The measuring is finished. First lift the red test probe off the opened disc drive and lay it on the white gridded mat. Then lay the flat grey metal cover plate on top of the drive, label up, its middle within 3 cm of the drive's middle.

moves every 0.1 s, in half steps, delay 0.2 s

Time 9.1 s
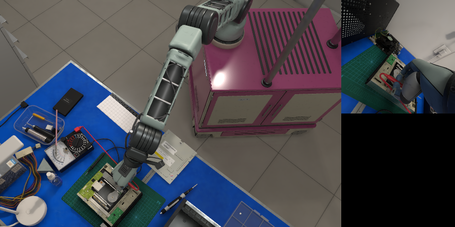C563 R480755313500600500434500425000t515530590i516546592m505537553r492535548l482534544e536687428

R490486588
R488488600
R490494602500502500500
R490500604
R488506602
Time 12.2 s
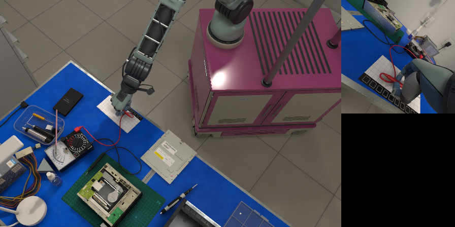C563 R472772388500600500433500426000t515530590i516546592m505537552r491535547l482535543e536653467

R502508500
R500508502
R502508502
R502496500
hold
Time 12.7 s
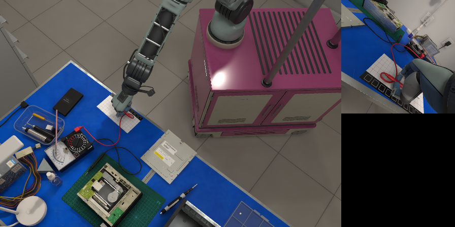C563 R472775388499600500432499427000t515530590i516546592m505537552r491535547l482535543e537653464

hold
hold
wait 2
Rt500506497i501494497r500501500
Rt500502499i500498499
Rt500499500i500501500r500499500
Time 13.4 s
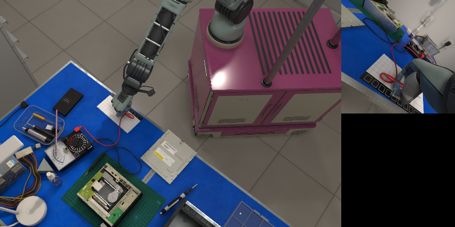C563 R472774388499600500432499427000t515530590i516546592m505537552r491535547l482535543e537653464

Rt500498500i500502500r500499500
Rt500496500i499503500
Rt500495501i499504500
Rt500494500i499508500m500499504r500499502l500499502
Rt500496500m500500505r500499505l500499504
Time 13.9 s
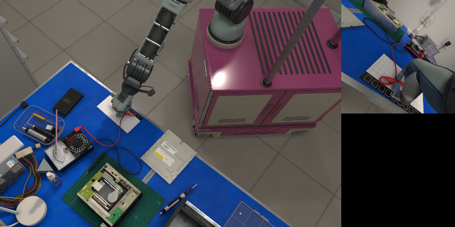C563 R472774388499600500432499427003t514527590i515548592m505537552r491535547l482535543e537653464

Rt500499500m500501506r500499504l501498504
Rm500500505l500500502
Rm500500504r500500502l500500501
Rm500499503l501499502
Rr500500502l501499502
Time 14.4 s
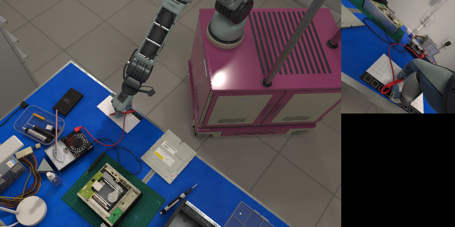C563 R472774388499600500432499427010t514523591i514556592m505537560r492534552l482533547e537653464

Rr500500502
Rm500500501l500500501
R502496502t500497500i500503500r500500502
R502476502500498500500
R502454500500496500500t500497500l500501501
R506438490500484500500t499491500i499509499
R513430476500470500500t499493501i499503499
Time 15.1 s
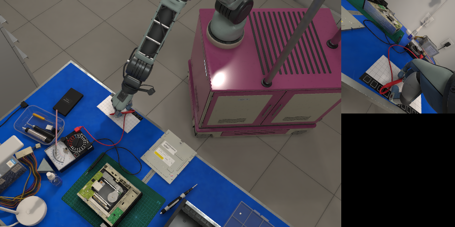C563 R472771388500600500433499426014t514521590i514558592m505536562r492534555l482532549e537653466

R521448462500460498500t499491500i499509499
R529474445500454498500t499489506i499513508
R531494437500452500500t499490507i499512508
R533498433500450500500
R533498435500452498500t500496502
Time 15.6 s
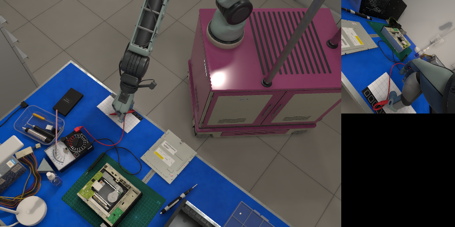C563 R477759378500600500461500408034t513508594i513573596m505536562r492534556l482533550e523654482

R533498435500452498500t500498501
R535498433500450500500
R535500435498452500500
R535502433498452498500
R536504429500450498500
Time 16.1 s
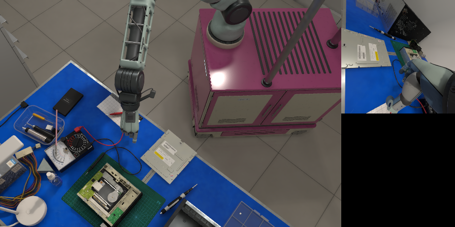C563 R485759360499600500506500400042t512502598i512576599m505536562r492534556l482533550e503673482

R538506425500450500500e474596429
R538510423500452500500e490592416
R540516417500454500500e510590402
R544520413500456500500
R537518431500466500500
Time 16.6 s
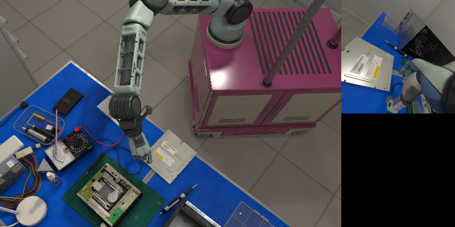C563 R494761339500600500550500413042t512502599i512576599m505536562r492534556l482533550e494698465

R527512451500476500500
R513504476498488500500
hold
R500496502
hold
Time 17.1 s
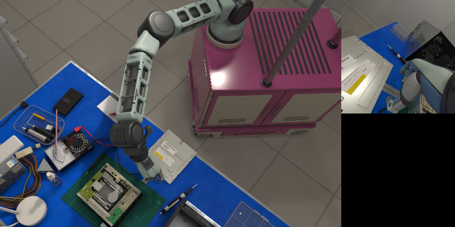C563 R501765325500600500568500427042t512502599i512576599m505536562r492534556l482533550e502714444

hold
R502498502
Ri500501501
Rt501498502i502504503m499500508
Rt501493505i504508505m499509526
Rt500490505i506508505m499532539
Rt501491503i505505503m501545533
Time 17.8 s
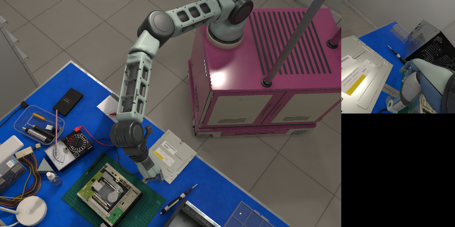C563 R501765325500600500568500427043t512501599i513578600m505536564r492534556l482533550e501714444

Rt500496500i504504500m501539517
Rt500498499m501525502
Rm500513499
hold
hold
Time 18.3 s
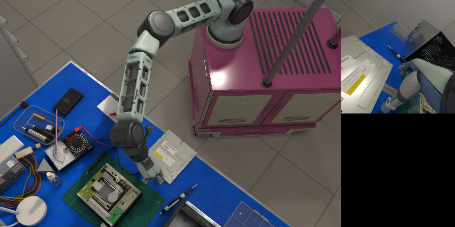C563 R501765325500600500568500427080t513491603i520589605m505583606r492534556l482533550e501714444

hold
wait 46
R500510502t500507502i500497501m500496500
R498524504t500511502i500489501m500488500
R500528508i500488501m500488500
R504524510i500496500m500495500
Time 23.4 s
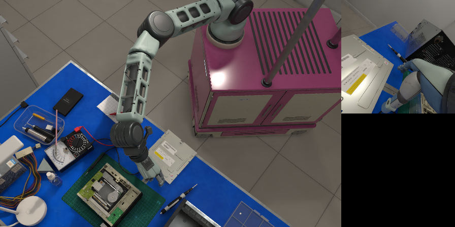C563 R501767325500600500568500427080t513493604i520587605m505588605r492534556l482533550e501714444

R510512514502500502500t500503500i500497500m500497500
R514502520t500503500i500499500m500498500r500500499l500500499
R518498522t500508500i500496500m500495500r500500498l500500498
R518498522t500514500i500494500m500492500r500500497l501500498
R516498520t501513500i500493500m500492500l501500498
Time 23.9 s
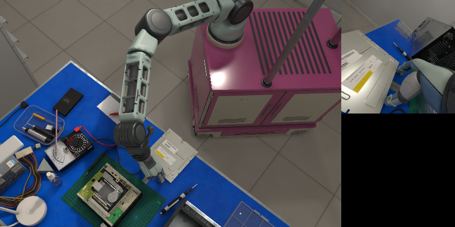C563 R503772329499600500568501427062t513502605i520577606m505578605r492534555l482533550e499714447

R514498516t500506500i500496500m501496500r500500498l501500498
R510498510t500489500i500504500m501506501r500500502l500500502
Ri500506499m501507500r500500502l500500501
Ri501507499m500506500l500500501
Ri500502500m500504500r500500501l500500501
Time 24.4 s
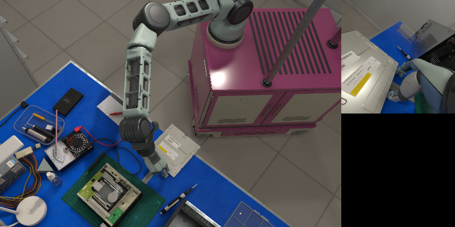C563 R507772332500600500568501427052t513509605i520574606m505572605r492533554l482533548e497710452

R502496502i500497500m500500501
R500482500500498502500t500502499i500495500m500498500
R500462498500496504500t500504499i500494500m500495500
R508442506498490516500t500510500i500488501m500488500
R520430520499478530500t500512500i500487500m500488500
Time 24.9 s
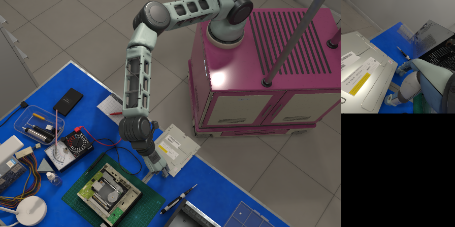C563 R506770332499600501569501428058t513504605i520574605m505575605r492533555l482533550e497710452

R533442533499470538500t500512500i500488500m500488500
R539466543499468542500t500510500m500495500
R541484549499468544500t500508500i500495500m500495500
R545492551501468544500t500503500i500496500m500495500e531428529
R545496551501468544500t500503500m500496500e535430527
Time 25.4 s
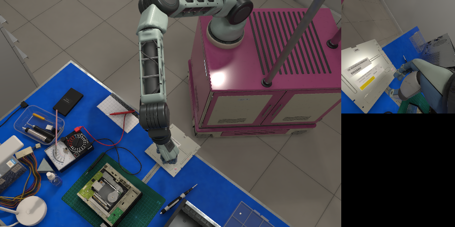C563 R513757340468595495580524445028t513519605i520559605m505560605r492533555l482533550e503692456

R545498551499468544500t500504499i500497499m500498499e541428527
R547498553499468544500t499500500i500499500m500499500
R547498555499468544500t500501500i500501500
R543498553501468542500
R543498551501468542500i500501500
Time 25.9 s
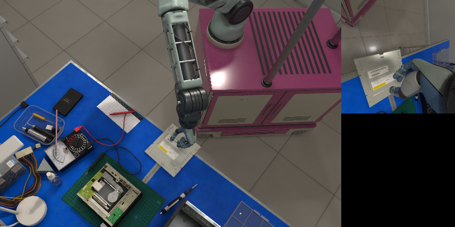C563 R524756353435573479575558470019t513523604i520554605m505555605r492533555l482533550e514672463

R541500551499468544500
R541504549499468544500
R535510543499468544500e558462503
R529518537499468544500e544478493
R523530532501468544500e532494479
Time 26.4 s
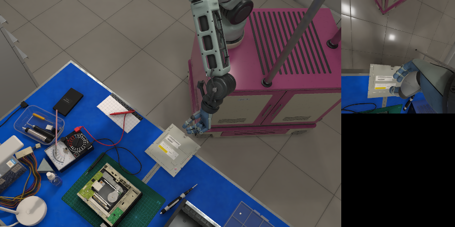C563 R535756366421543456552585490019t513524604i520556605m505555605r492533555l482533550e533654468

R517540524501468544500e513510466
R506552514499468542500
R500560506499470542500
R498552498499476534500
R498538496498482522500
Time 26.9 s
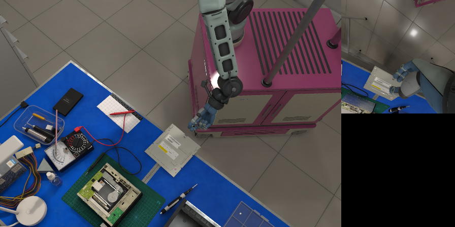C563 R539767372427511432515599500019t513524604i520556605m505555605r492533555l482533550e539654461

R498522498500490512500
hold
hold
R496500492
R490504482498500502500
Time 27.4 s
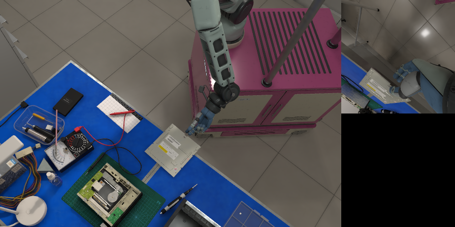C563 R538774371434500425500600500019t513524604i520556605m505555605r492533555l482533550e536662452

R485504476
R486500478500500500500
R486498482
R486496484
R492498490
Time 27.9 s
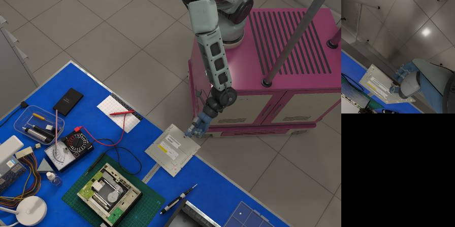C563 R535775366434500425500600500019t513524604i520556605m505555605r492533555l482533550e534665450

hold
hold
R502496502t500504500i500496500m500496500
Rm500495500
Rt500504500i500495500m500495500
Rt500504500i500495500m500494500
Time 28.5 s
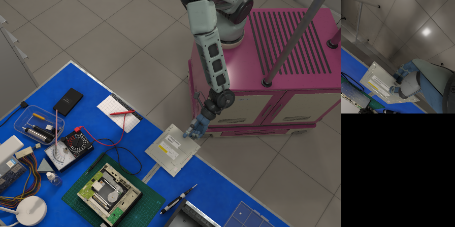C563 R533775364434500425500600500018t513524604i520555605m505554605r492533555l482533550e534665450

Rt500504500i500495500m500495500
Rt500504500i500495500m500494500
Rt500504500i500495500m500495500
Rt500504500i500495500
Ri500496500
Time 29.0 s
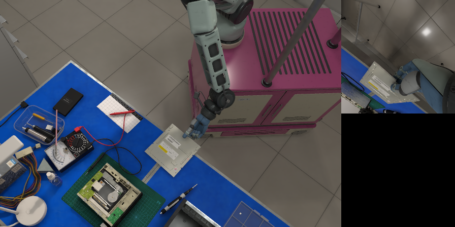C563 R533775364434500425500600500003t513531604i520547605m505546606r492533555l482533550e534665450

Rt501516493i498493496m499492495r500501499l500500499
Rt504531482i496486491m498484489r500500498l500500498
Rt507540471i494481487m497479484r500500497
Rt507538472i495481489m498480486l501500498
Rr500500498l501501498
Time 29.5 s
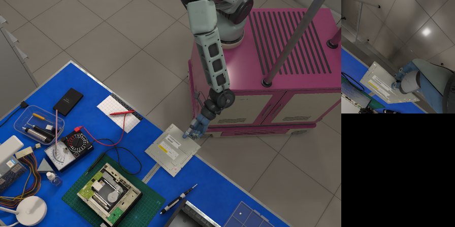C563 R533775364434500425500600500000t513534604i519542605m505542605r492534554l482533549e534665450

R502490502496500504500r500500498
R502480500492500506500t506537473m498479485r500500498l500500498
R500470498490500508500
R498466498490500508500r500500498l500500498
R498462496492500508500
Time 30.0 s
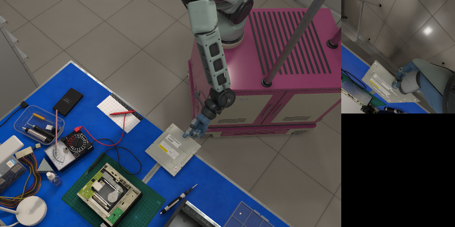C563 R533773364434496425498600497000t513535603i520543605m505542605r492534551l482534546e534664450

R496460494494500506500
R494462492494500506500r500501499l500501499
R494470494494500504500
R498480496
Rr500501499l500501499
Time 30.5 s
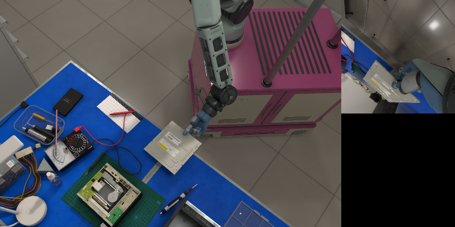C563 R532763362435487425491599491000t513535603i520543605m505542605r492534549l482534544e537660453

hold
R500498502
hold
Rr499501499
Re492504500
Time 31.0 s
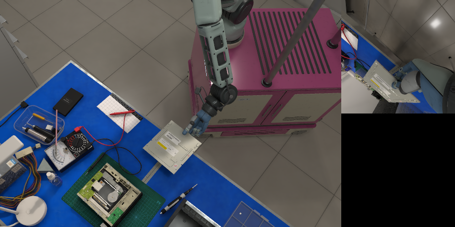C563 R532761362435486425491599489000t513535603i520543605m505542605r492535548l482536543e538659454

R500498502
hold
hold
R488490490502498500500
R472482479504498498500
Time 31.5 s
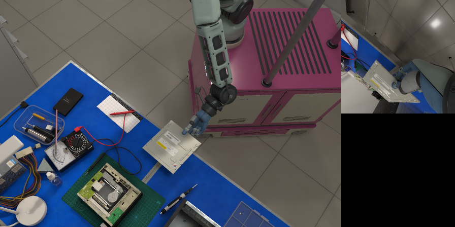C563 R531761362435486425491599489000t513535603i520543605m505542605r491536547l482536543e537660455

R451474465506498496500
R437472453506496494500
R423476446506496494500
R423484442504498496500
R423490440
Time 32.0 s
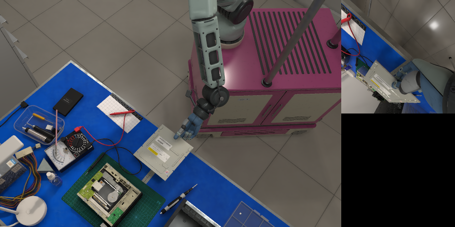C563 R521757354436491424494600493000t513535603i520543605m505542605r491536547l482536543e535659458

R421496440
R423498442
R421498442
R423498442
R427500446e475544473
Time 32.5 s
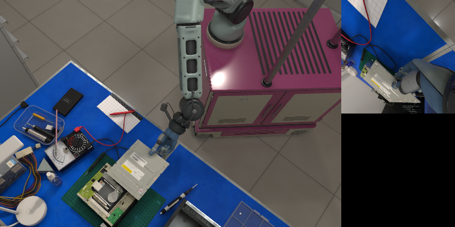C563 R499756337436494423496600495000t513535603i520543605m505542605r491536547l482536543e529666453

R441510457502498500500e477544474
R463520473504500498500
R484520486506500496500t505537474
R496518496508500494500
R502510502508500494500
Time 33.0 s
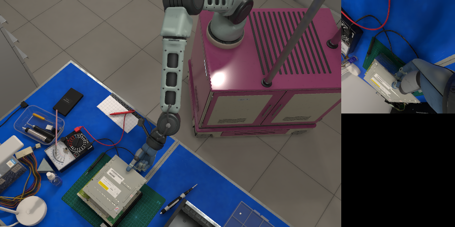C563 R481758324437496423497600497000t513535603i520543605m505542605r491536547l482536543e524677446

R502508502508500494500
R500506502508500494500
R502504502506500494500
R502500502504500496500
hold
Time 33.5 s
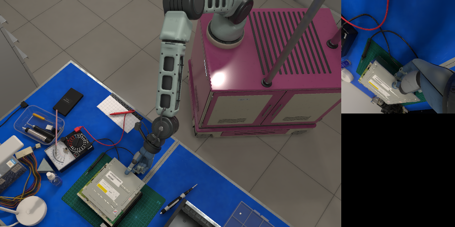C563 R480763324437506423503600505000t513535603i520542605m505542605r491536547l482536543e524679444

hold
Rt503529483i496486492m498484489
Rt501511496i499495498m500494497
Rt500499500i500501500m500501500
Rt500498500i500502500m499502500
Rt500497500i500503500m499503500
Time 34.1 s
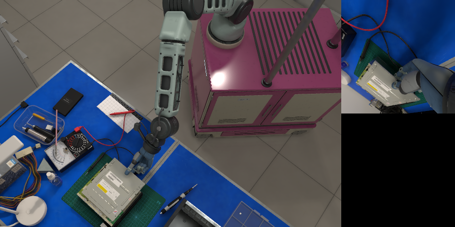C563 R480764324437508423505600507000t513534604i520543605m506543605r491536547l482536543e524679444

Rt500497500i500504500m500504500
Rt500494500i500507500m500508500r500499503l500498502
Rm500506500l501497503
Rr500498506l500499503
Rt500499501l500500502
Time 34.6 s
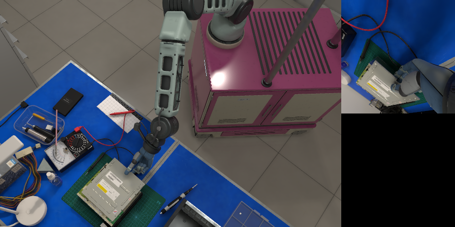C563 R480763324437508423505600507009t513529604i520550605m505550605r491535548l482534544e524679444

R504498504t500497501i500503501m500503500r500500503l500500501
R512496516r500500502l500500501
R525494531t500496500i500504500m500504500r500500502l500500501
R535490543t500496500i500504500m500504500l500500501
R541484549i500503500l501500501
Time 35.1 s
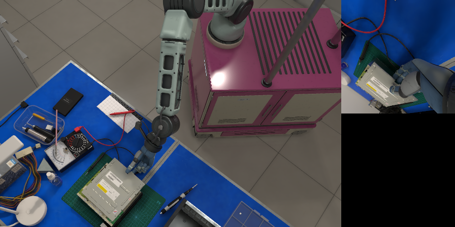C563 R482764326437508423505600507017t513524605i520554606m505555605r491534554l481533547e524678445

R545462553t500496500i500504500m500504500r500500501l501500501
R545442555l500500501
R545430553t500495500i500504500m500504500l500500501
R541430549t500497500l500500501
R531444537t500497500i500503500m500503500
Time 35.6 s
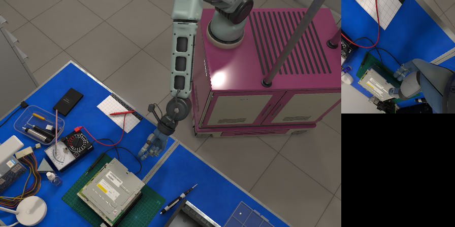C563 R494754340437508423505600507028t513519605i520560605m505560605r491534555l482533548e531664454

R521460526l500500501
R512478512
R504490504
hold
hold
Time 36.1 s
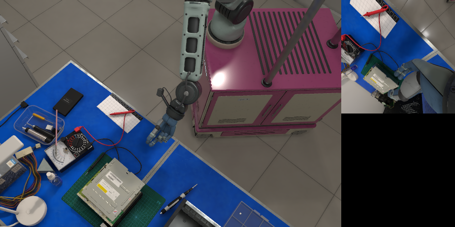C563 R500744347437508423505600507035t512516605i520563605m505563605r491534556l482533549e539653464

hold
hold
hold
hold
R502498502
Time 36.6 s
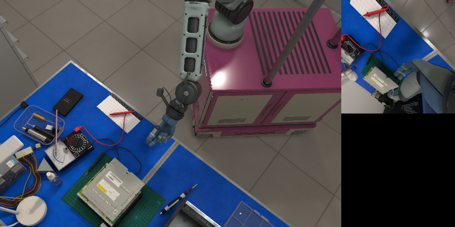C563 R499744347437508423505600507035t512516605i520563605m505563605r491534556l482533550e539653464

hold
hold
hold
hold
hold
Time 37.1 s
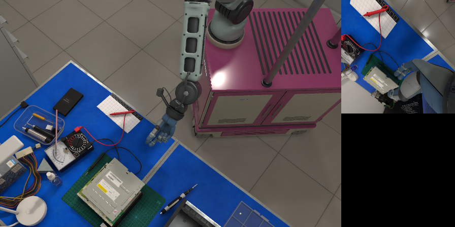C563 R499744347437508423505600507035t512516605i520563605m505563605r491534556l482533550e539653464

done
